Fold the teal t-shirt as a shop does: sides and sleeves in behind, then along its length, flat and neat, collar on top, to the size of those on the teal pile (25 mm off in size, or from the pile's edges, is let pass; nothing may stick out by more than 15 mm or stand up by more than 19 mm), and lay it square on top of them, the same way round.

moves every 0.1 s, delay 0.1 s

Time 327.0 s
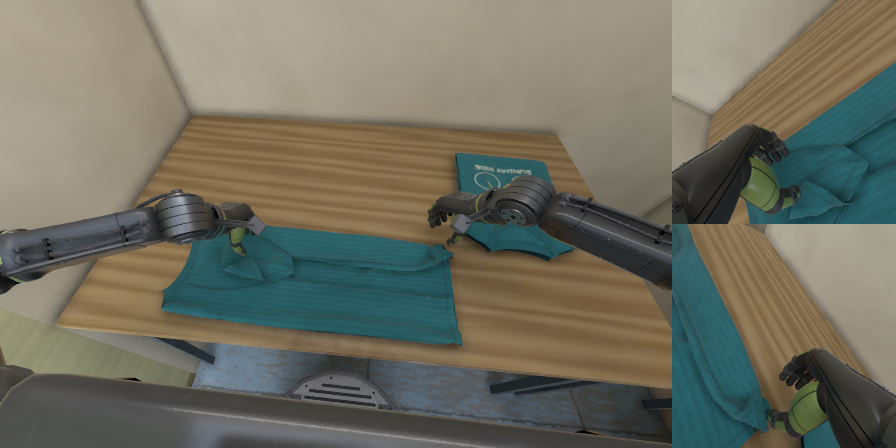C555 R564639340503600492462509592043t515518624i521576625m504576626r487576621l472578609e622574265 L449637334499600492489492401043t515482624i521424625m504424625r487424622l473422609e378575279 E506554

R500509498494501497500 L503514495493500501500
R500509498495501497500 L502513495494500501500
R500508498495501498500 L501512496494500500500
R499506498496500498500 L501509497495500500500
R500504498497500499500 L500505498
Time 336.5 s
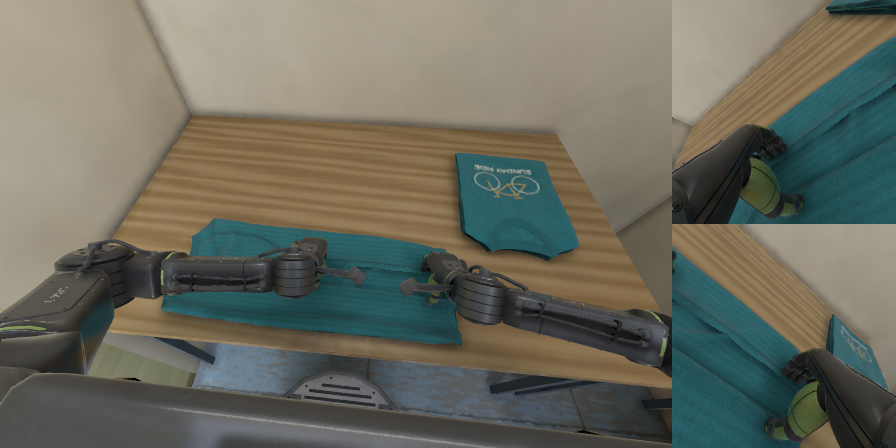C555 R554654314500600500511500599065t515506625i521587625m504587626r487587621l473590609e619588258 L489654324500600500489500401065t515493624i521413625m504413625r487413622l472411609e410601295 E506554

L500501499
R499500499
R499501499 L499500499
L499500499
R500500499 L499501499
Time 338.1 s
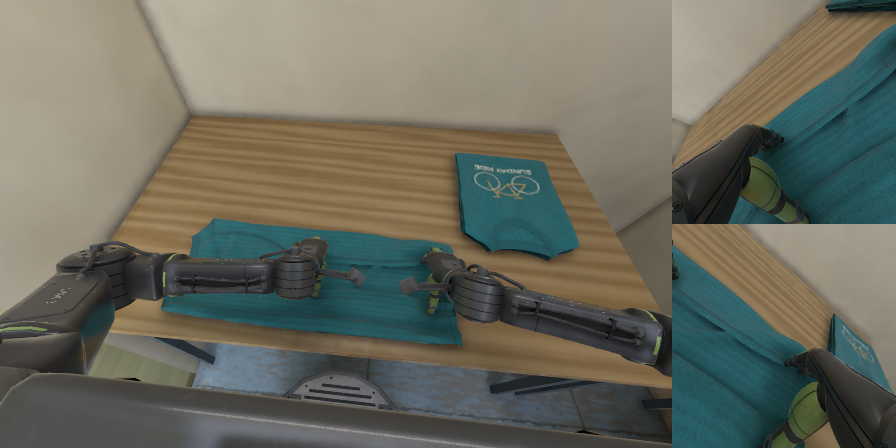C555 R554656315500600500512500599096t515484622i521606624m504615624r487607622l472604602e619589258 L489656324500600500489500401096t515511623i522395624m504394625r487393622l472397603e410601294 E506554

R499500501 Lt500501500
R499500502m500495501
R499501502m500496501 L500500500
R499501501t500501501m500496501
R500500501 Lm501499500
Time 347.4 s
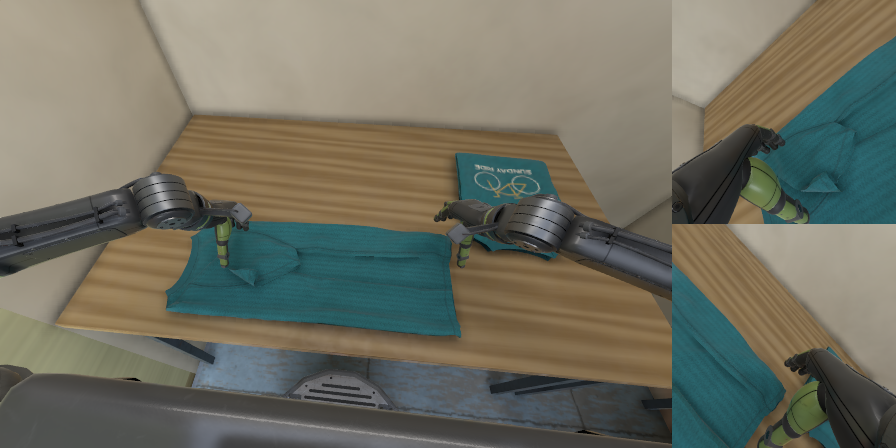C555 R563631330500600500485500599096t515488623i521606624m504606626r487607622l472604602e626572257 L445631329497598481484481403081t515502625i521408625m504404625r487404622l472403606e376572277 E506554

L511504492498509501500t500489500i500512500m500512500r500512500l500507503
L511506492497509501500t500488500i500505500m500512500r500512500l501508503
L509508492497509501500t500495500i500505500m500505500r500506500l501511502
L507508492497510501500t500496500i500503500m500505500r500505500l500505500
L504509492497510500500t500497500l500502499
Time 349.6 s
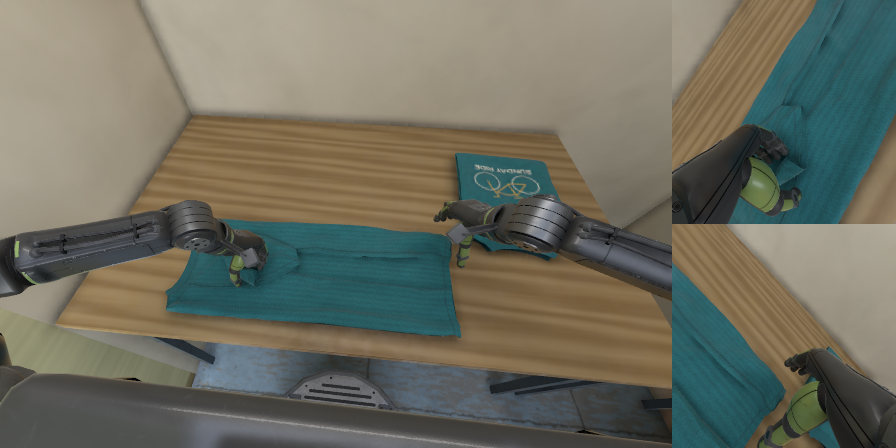C555 R563631330500600500485500599096t515488623i521606624m504606626r487607622l472604602e626572257 L449648319484594472452467418050t515485624i521421625m504420625r487420622l473418609e379577279 E506554

L496502490
L495500489
L494500488
L494500488
L494500488
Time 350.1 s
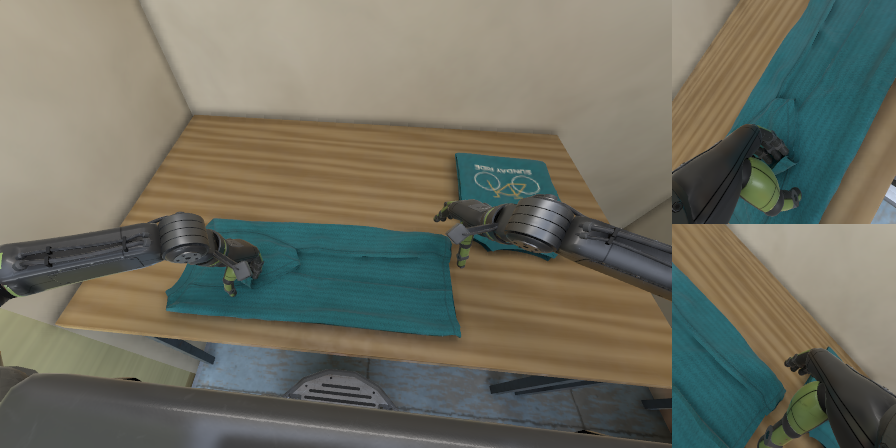C555 R563631330500600500485500599096t515488623i521606624m504606626r487607622l472604602e626572257 L447649314484595472452467418050t515485624i521421625m504420625r487420622l473418609e376575275 E506554

L494499487
L493500487
L493500486
L493500486
L493500486
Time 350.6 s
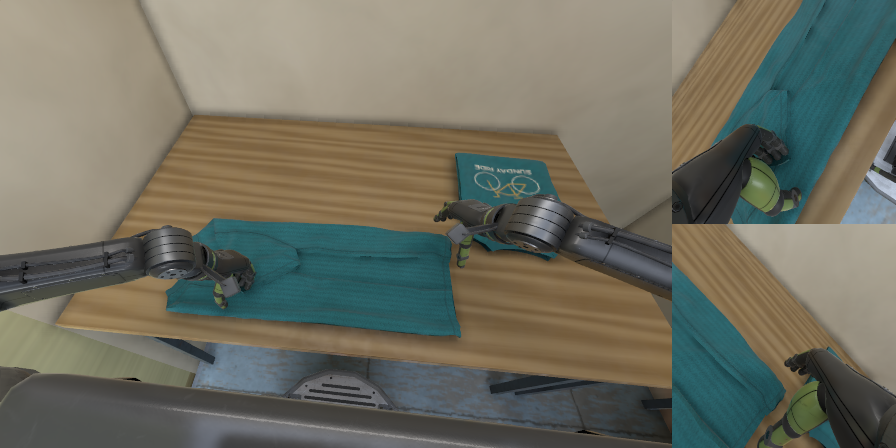C555 R563631330500600500485500599096t515488623i521606624m504606626r487607622l472604602e626572257 L443649307484595472452467418050t515485624i521421625m504420625r487420622l473418609e373572270 E506554

L493500486
L494500487
L494498491501499500500
L495496494501498499500
L496491496501497499500
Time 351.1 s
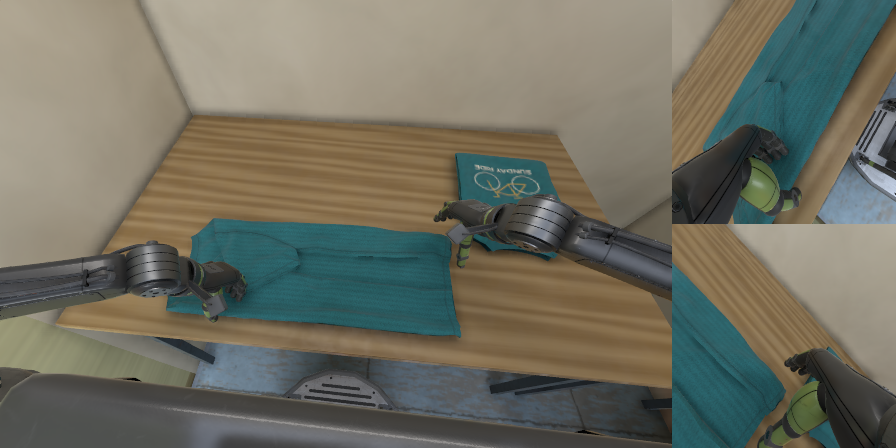C555 R563631330500600500485500599096t515488623i521606624m504606626r487607622l472604602e626572258 L439649301484595473453468418050t515485624i521421625m504420625r487420622l473418609e370568265 E506554

L496486498502496499500
L495484499503493499500
L493486501504490499500
L489489507506488499500
L485491513507485498500
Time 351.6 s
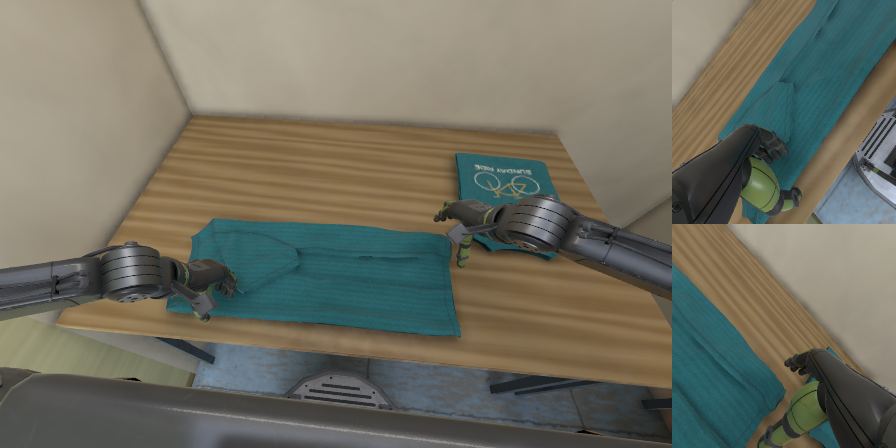C555 R563631330500600500485500599096t515488623i521606624m504606626r487607622l472604602e626572258 L437643301489597476463474411050t515485624i521421625m504420625r487420622l473418609e368562259 E506554

L482493518507484498500
L480494520507483498500
L480495519507483498500
L482496516507484499500
L485498512507486500500
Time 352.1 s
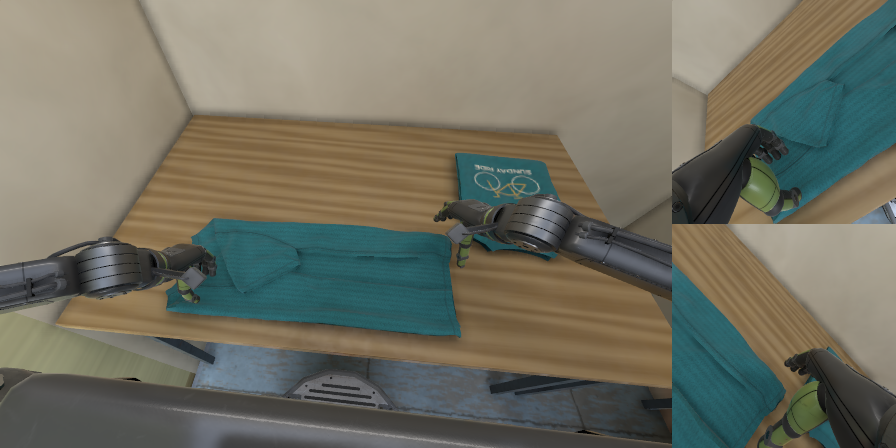C555 R563631330500600500485500599096t515488623i521606624m504606626r487607622l472604602e626572258 L427640312499599487492487401050t515485624i521421625m504420625r487420622l473418609e367557256 E506554

L486501508506489500500
L488503506504491500500
L490503505504492501500
L492504503504493501500
L494505502503494500500
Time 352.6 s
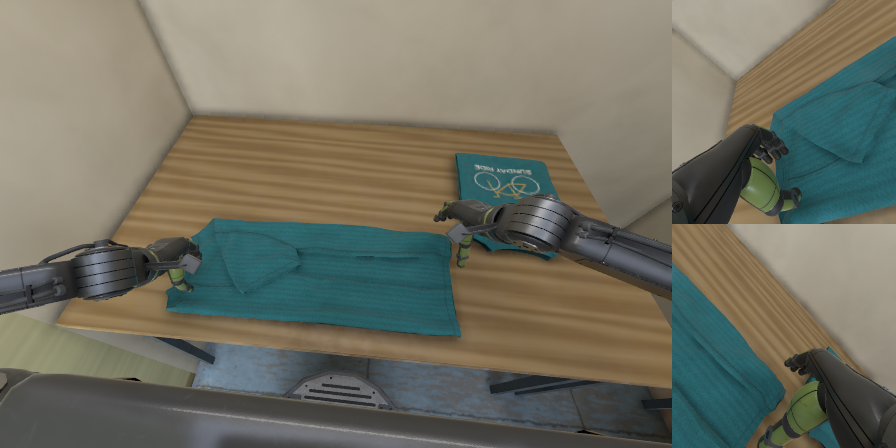C555 R563631330500600500485500599096t515488623i521606624m504606626r487607622l472604602e626572258 L420641317500600496511496401050t515485624i521421625m504420625r487420622l473418609e367557255 E506554

L495505501502495500500
L496504501502496501500
L497502500502497501500
L498501499501497500500
hold
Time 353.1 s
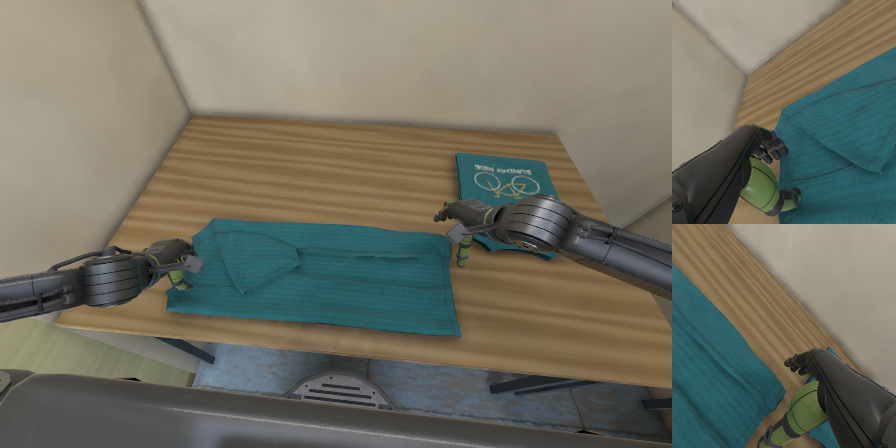C555 R563631330500600500485500599096t515488623i521606624m504606626r487607622l472604602e626572258 L418644318500600500519500402050t515485624i521421625m504420625r487420622l473418609e367558256 E506554

L500500499
hold
hold
L501501500
L501504501500501500500
L501507503500502500500
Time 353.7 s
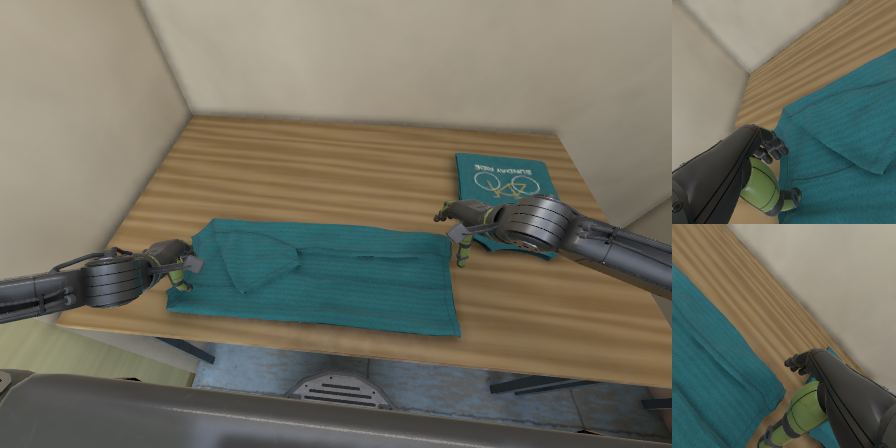C555 R563631330500600500485500599096t515488623i521606624m504606626r487607622l472604602e626572258 L418644318500600500520500402050t515485624i521421625m504420625r487420622l473418609e367559256 E506554

L501509504500502500500
L501510504500502500500
L501510504500502501500
L501510505500502501500
L501510504500502500500
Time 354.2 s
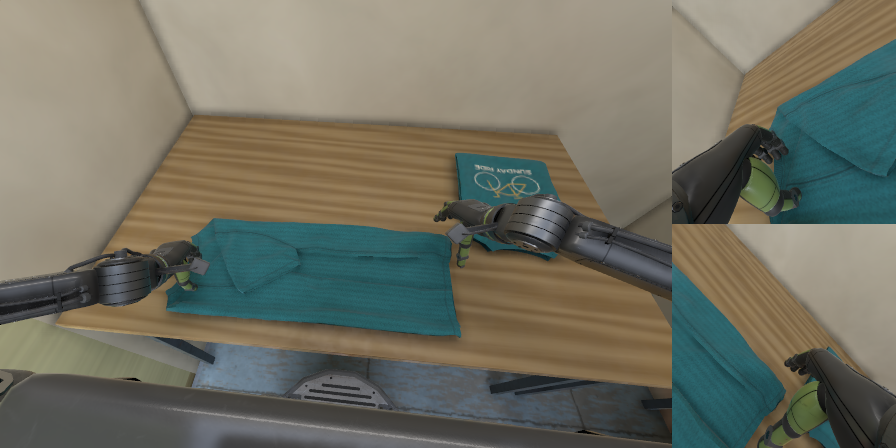C555 R563631330500600500485500599096t515488623i521606624m504606626r487607622l472604602e626572258 L418650321500600500516500401050t515485624i521421625m504420625r487420622l473418609e368564259 E506554

L500508503
L501505502500501500500
L501502501
hold
hold
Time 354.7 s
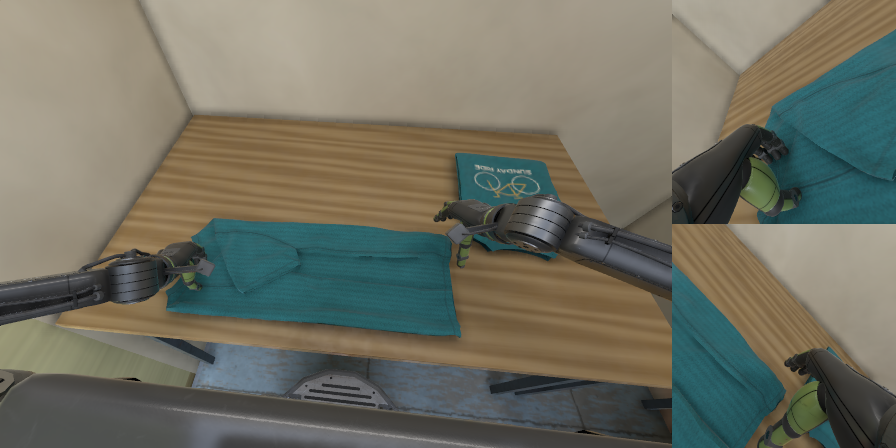C555 R563631330500600500485500599096t515488623i521606624m504606626r487607622l472604602e626572258 L418654323500600499514499401050t515485624i521421625m504420625r487420622l473418609e369566261 E506554

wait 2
L500499499
L500500499
L500501499
L500502499
L500502499
L501501499
L501501499
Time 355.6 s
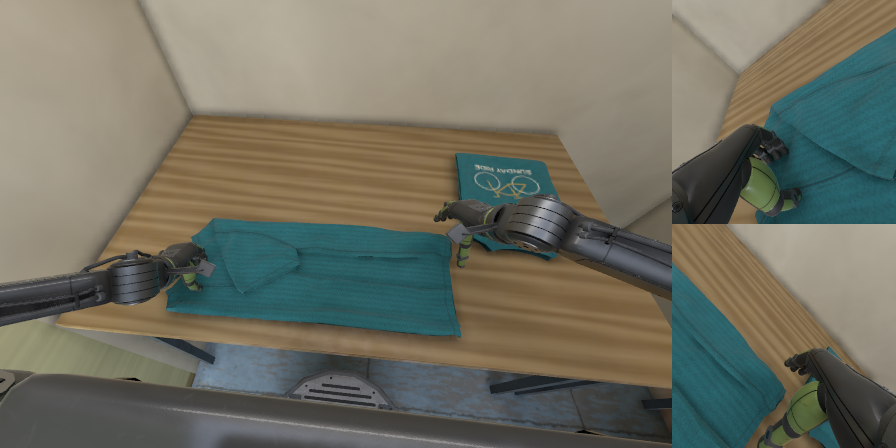C555 R563631330500600500485500599096t515488623i521606624m504606626r487607622l472604602e626572258 L418655323500600499515499401050t515485624i521421625m504420625r487420622l473418609e369566261 E506554

L500501499
hold
hold
L500501499
Lt500501501
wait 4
L500501499499500500500
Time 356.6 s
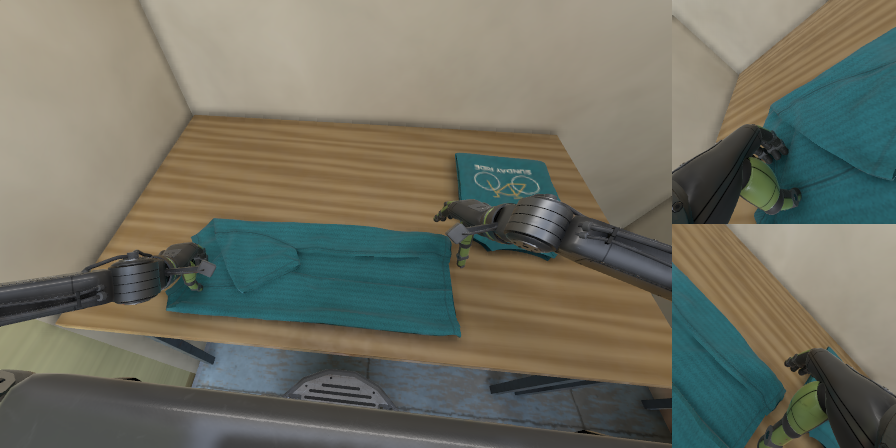C555 R563631330500600500485500599096t515488623i521606624m504606626r487607622l472604602e626572258 L418655323500600499514499401050t515485625i521421625m504420625r487420622l473418609e369567261 E506554

L500501499498500500500t501502500
L500501499498500499500
hold
hold
hold
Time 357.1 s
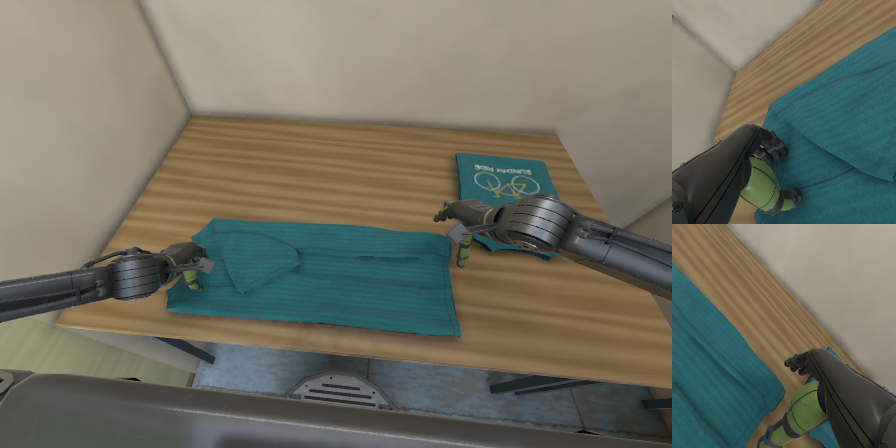C555 R563631330500600500485500599096t515488623i521606624m504606626r487607622l472604602e626572258 L418655323501600497514497401051t515486624i521421625m504420625r487420622l473418609e369566261 E506554

Lt501501499
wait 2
Lt500514500i500485500m500488500r500488500l500488499
L500500497t500519500i500479500m500485501r500485500l500486498
L500501496t500519499i500479499m500487500
L500501496t500512499i500486498m500493500
L500501496t500506499i500499500
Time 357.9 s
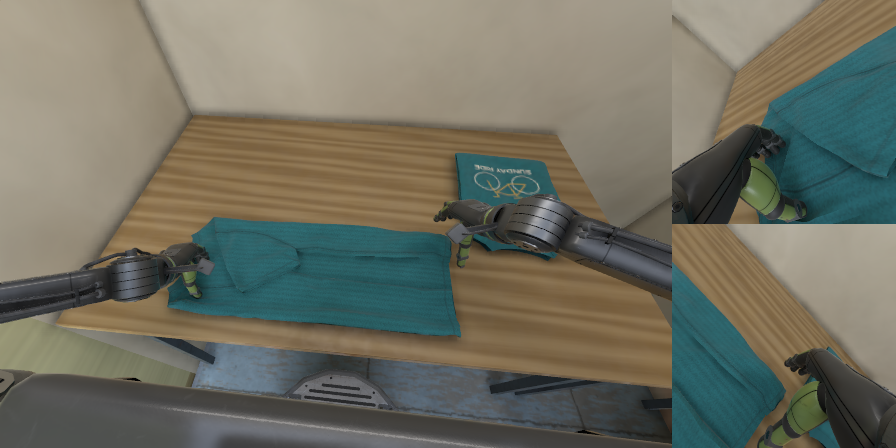C555 R563631330500600500485500599096t515488623i521606624m504606626r487607622l472604602e626572258 L418655323501600497514497401087t515506624i521400625m504408625r487405622l473405607e369566261 E506554

L500501496t500498501i500503501m500499500r500503500l500501501
L500501495t500481502i500511502m500505500r500505500l500504502
L500501495t501466501i500517502m500510500
L500501495t502454495i499523501m500513499
L500501495t502469495m500511499r500504500l500503501
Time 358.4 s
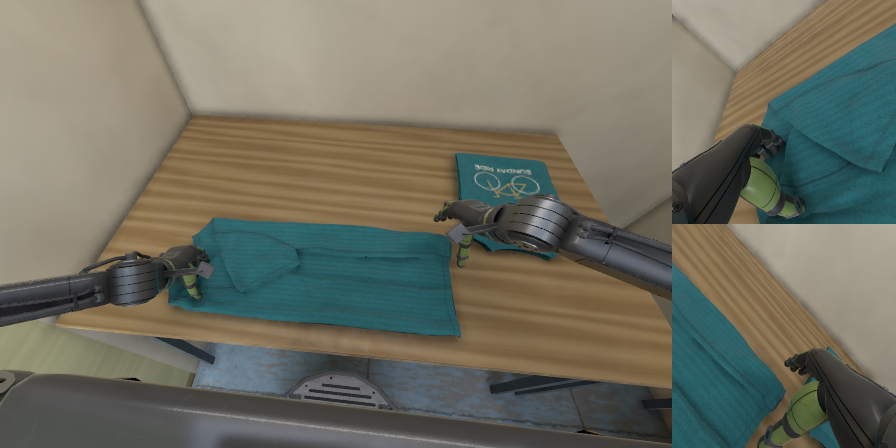C555 R563631330500600500485500599096t515488623i521606624m504606626r487607622l472604602e626572258 L418655321501600497514497401068t515492626i521407626m504411625r487409622l473408608e369566260 E506554

L500502495t501483494i500518497m500514499r500514500l500513501
L500501495t499498499i501514497m500515500r500519500l500518501
L500501495t499505501i501508498r500518500l500517499
Lt499508503i500502500m500506500r500511500l500511499
Lt499507502m500503500r500507500l500507500
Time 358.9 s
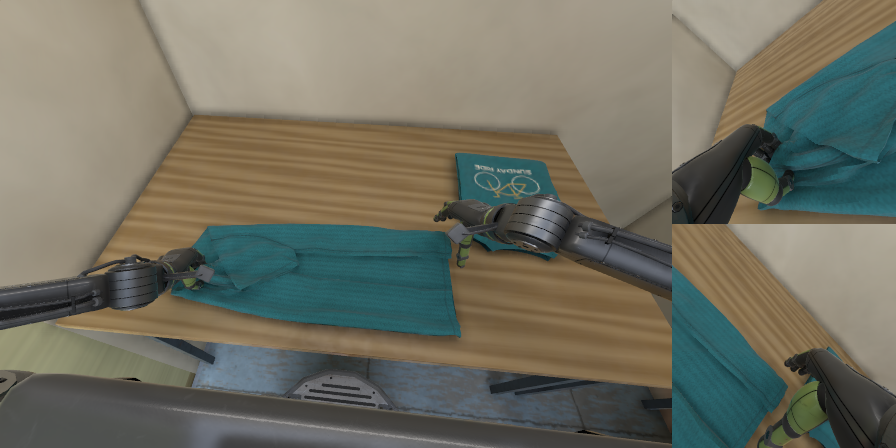C555 R563631330500600500485500599096t515488623i521606624m504606626r487607622l472604602e626572258 L419656319501600497514497401017t516464621i521431624m504433624r487431622l473429609e369566260 E506554

L500500499t499506502m500502501
L500501499r500503500l500503500
Lt500504501
Lm500501500r500502500l500502500
hold
Li500499501
Lt500503501
hold
Lr500501500
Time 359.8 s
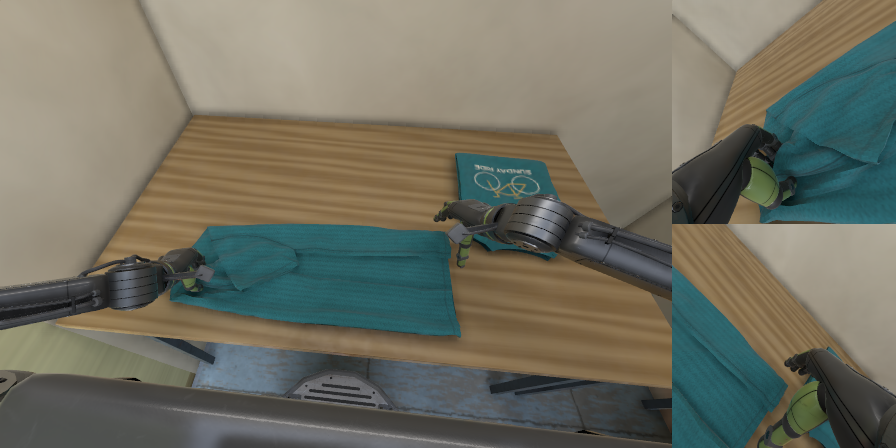C555 R563631330500600500485500599096t515488623i521606624m504606626r487607622l472604602e626572258 L419655319501600497514497401023t515471624i521431625m504436625r487438622l472437609e369566260 E506554

Ll500501500
hold
Li500499500m500501500
Lt500507502i500495502m499495502r500495501l499494501
L500501498t499523503i500480503m499478503r500482503l497478501
Lt500534501i500470501m500467502r500468502l499469497
Lt500534497i501468497m500465498r501465498l499471493
Lt501526494i501475493m501471496r501476497l502486495
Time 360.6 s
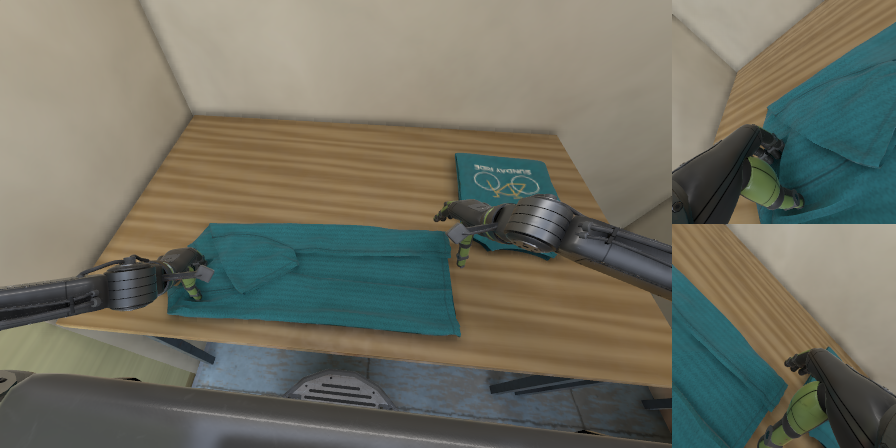C555 R563631330500600500485500599096t515488623i521606624m504606626r487607622l472604602e626572258 L419655319500600497514497401083t515503625i521403627m504408627r487406624l470405607e368565260 E506554

Lt500517494i500488496m500477495r500487497l502490495
Lt500510496i500497499m500485496
Li500503501m500491498
Lt500497502m500497500
L500500498t500493503i500503501m500500501
